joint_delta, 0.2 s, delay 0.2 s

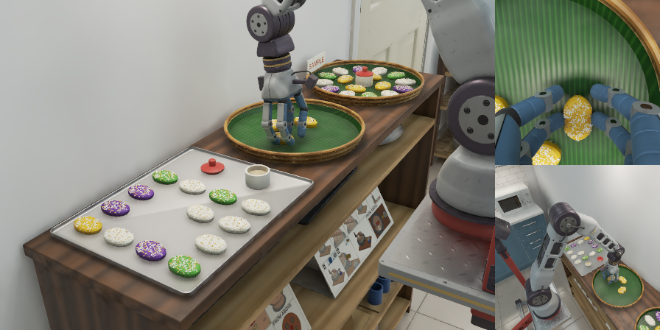R joints 8 27 118 -2 45 -97, 705 -70 25, -17 0 -99, 0 100 0, 30, tips 18 -23 147, 18 23 147, -18 23 147, -18 -23 147. Torso joints 418. Camera 139 914 544, 50 -73 -46, -83 -56 -3

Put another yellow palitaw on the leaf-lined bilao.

R500500500500500500511t500494500i500506500m500505500r500494500
